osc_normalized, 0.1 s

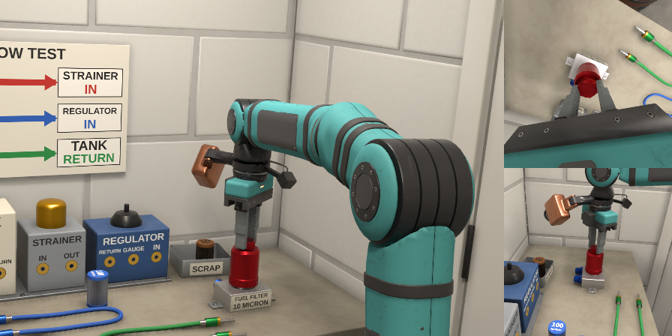R 679 -126 128, 0 0 -100, -55 84 0, 31. Camera -510 595 580, 83 -51 -22, -51 -86 7

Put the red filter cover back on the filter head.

[-0.001, -0.002, -0.001, 0.000, 0.000, -0.315, 0.73]
